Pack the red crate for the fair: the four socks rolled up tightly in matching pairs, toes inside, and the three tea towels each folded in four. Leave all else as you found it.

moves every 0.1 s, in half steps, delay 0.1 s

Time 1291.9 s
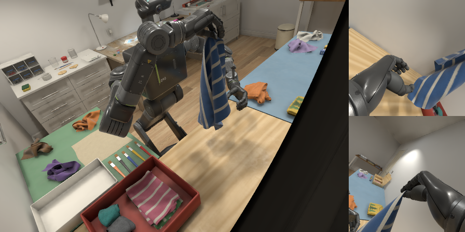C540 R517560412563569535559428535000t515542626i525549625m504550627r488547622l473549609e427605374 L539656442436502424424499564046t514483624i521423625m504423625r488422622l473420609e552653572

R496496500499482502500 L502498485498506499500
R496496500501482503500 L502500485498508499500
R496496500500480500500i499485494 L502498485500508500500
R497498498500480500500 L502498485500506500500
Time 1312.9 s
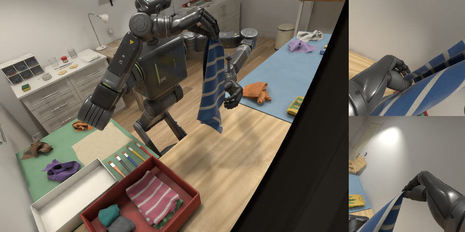C540 R516559409571570501570429501000t514542626i520551626m504550627r488547622l473549609e414594375 L522624409430500429429500570015t516467624i521437625m504437625r488438622l473436610e577616525

Li500505500m500505500r500506500l500506500
Lt500496500i500506500m500505500r500506500l500506500
Lt500496500i500505500m500505500r500506500l500506500
Lt500496500i500505500m500505500r500506500l500506500
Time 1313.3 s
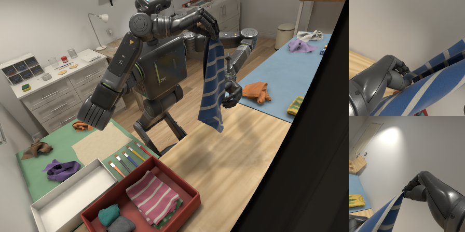C540 R516560409571570501570429501000t514542626i520551626m504550627r488547622l473549609e414594375 L522624409430500429429500570007t515464624i521442626m504443625r488445622l473444610e577616525

Lt500496500i500506500m500505500r500506500l500506499
Lt500496500i500506500m500505500
Lt500496500i500507499m500505500
Lt500494500m500505500
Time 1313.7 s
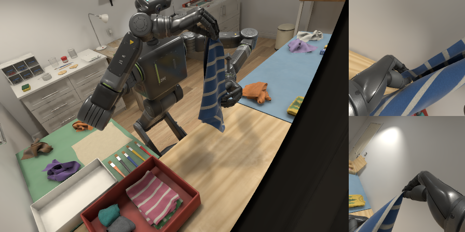C540 R516560409571570501570429501000t514542626i520551626m504550627r488547622l473549609e414594375 L522624409430500429429500570000t515461625i521447626m504448626r487452622l473451609e577616525

Lt500492499
Lt502489497i499506498m501503498
Lt503480493i499511496m501506497
Lt503474489i498514494m501508495
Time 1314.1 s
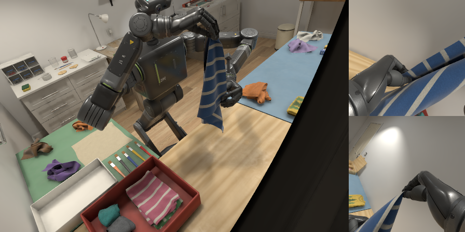C540 R516560409571570501570429501000t514542626i520551626m504550627r488547622l473549609e414594375 L522624409430500429429500570000t514462626i521450626m504450627r488453622l473451609e577616525

hold
hold
Lt504476490
hold
